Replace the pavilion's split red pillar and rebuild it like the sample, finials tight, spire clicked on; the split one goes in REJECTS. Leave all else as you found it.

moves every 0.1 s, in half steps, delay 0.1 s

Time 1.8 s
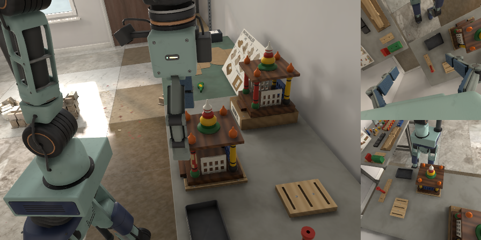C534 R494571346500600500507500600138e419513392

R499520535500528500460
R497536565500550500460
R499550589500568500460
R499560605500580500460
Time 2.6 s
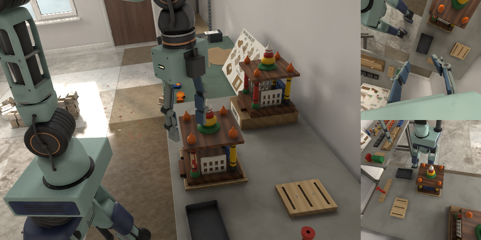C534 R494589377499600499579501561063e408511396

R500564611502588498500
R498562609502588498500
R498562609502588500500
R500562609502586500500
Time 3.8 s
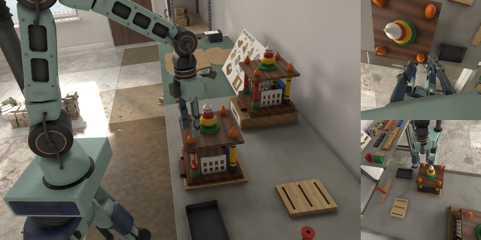C534 R493629430499600499554500416049e422513406

hold
hold
hold
hold
R500508502
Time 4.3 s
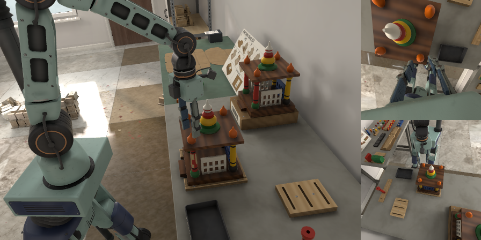C534 R493629430500600500554500416049e421513405

R500520502
R498534502500500502500
R498540502
R500536500
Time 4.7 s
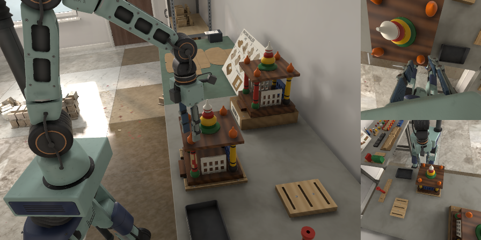C534 R493634430500600500554500416049e423514406

R500524500500500500472
R500512500
R500506500
R500502500500496498500
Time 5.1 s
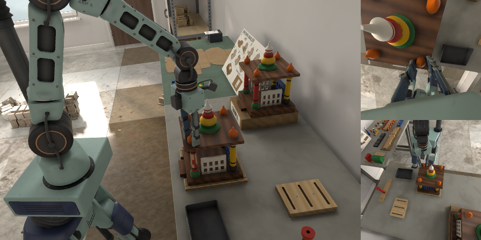C534 R493639430499600500554500416031e427515408

R500502500500484500500
R500500500500444500500
R500500500500404500500
R500500500500386500490
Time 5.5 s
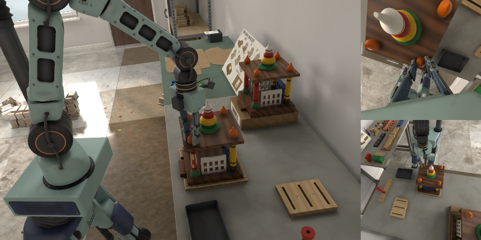C534 R493639430500600500575500434027e427515407

R500500500500380500500
R500500500500380500500
R500500500500380500500
R500500500500382500500
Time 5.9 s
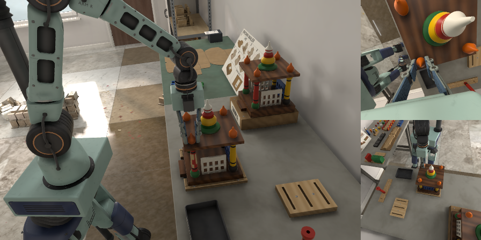C534 R493639430500600500598500518026e427515405

R500500500500382500500
R500500500500382500500
R502500500500380500500
R502500500500382500500
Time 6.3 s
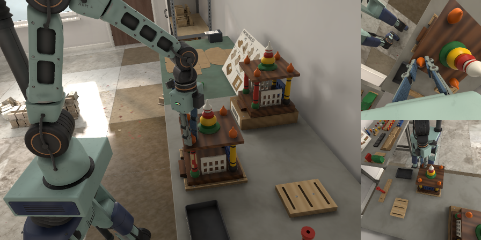C534 R493639430500600500548500588026e428515403

R502500500500380500500
R502500500500382500500
R502500500500380500500
R502502500500380500500
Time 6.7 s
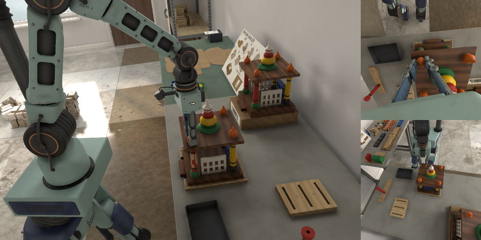C534 R493639430500600500461500592026e429515401

R502502500500380500500
R500502500500380500500
R500502500500380500500
R500502500500382500500
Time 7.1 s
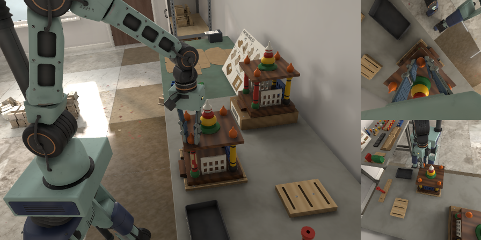C534 R493639430500600500404500526026e430515399

R500502500500380500500
R500502500500380500500
R500502500500380500500
R500502500500382500500
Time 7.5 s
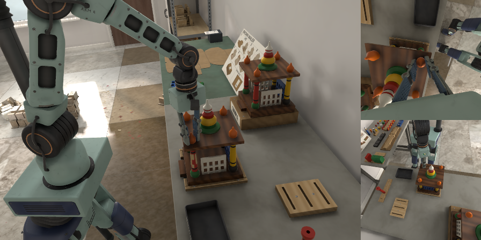C534 R493639430500600500420500440026e431516396

R500502500500382500500
R500502500500382500500e512506472
R500502498500388500500
R500502498500432500500
